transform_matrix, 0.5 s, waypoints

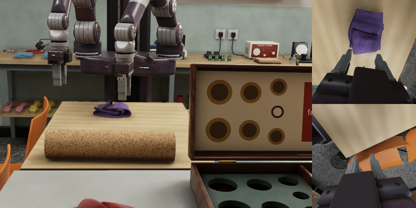R 391 -261 901, 1 0 -100, 96 -27 1, 34. L 478 -14 876, -1 1 -100, -98 20 1, 66. Base. Camera 1866 -6 1211, -96 7 -26, 7 100 3
right matrix: 0.269 0.963 0.008 0.391 0.963 -0.269 0.000 -0.261 0.002 0.008 -1.000 0.901; gripper: 0.034
left matrix: -0.205 -0.979 -0.007 0.478 -0.979 0.205 0.006 -0.014 -0.004 0.008 -1.000 0.876; gripper: 0.066
base: 0.000 0.000 0.000

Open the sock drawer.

left matrix: -0.205 -0.979 -0.008 0.468 -0.979 0.205 0.005 -0.055 -0.003 0.008 -1.000 0.865
